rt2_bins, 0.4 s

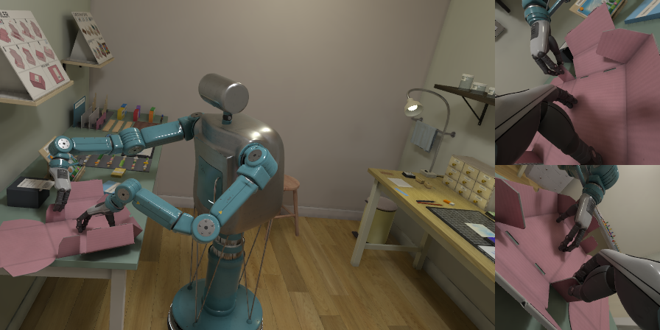R 690 -114 859, 23 5 -97, 0 100 5, 0, tips 15 41 124, 21 54 126, 4 55 125. L 588 25 815, 3 -1 -100, -71 70 -3, 96, tips 15 12 122, 21 -105 124, 4 -106 125. Base. Camera 912 1225 1570, -57 -74 -34, -81 56 16

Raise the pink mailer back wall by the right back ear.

0 112 136 130 94 92 121 255 128 129 127 128 127 128 128 128 128 128 128 128 128 128 128 23 128 128 128 128 128 128 129 127 128 128 128 128
